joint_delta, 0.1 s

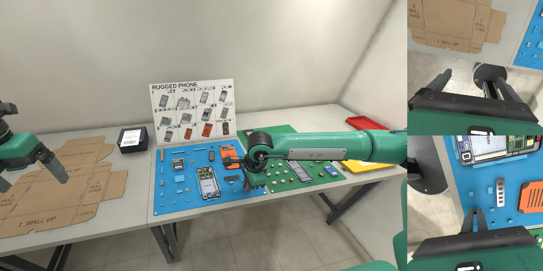R joints 88 58 -101 126 -98 80 -21, 450 -244 21, 0 1 -100, 100 0 0, 10. L joints 104 69 -82 125 -73 104 -122, 432 323 236, 0 0 -100, 0 -100 0, 110. Torso joints 600. Base. Camera 139 -16 550, 77 -15 -62, -19 -98 0

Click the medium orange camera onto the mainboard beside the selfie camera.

R501499501500501501501497 B500500500
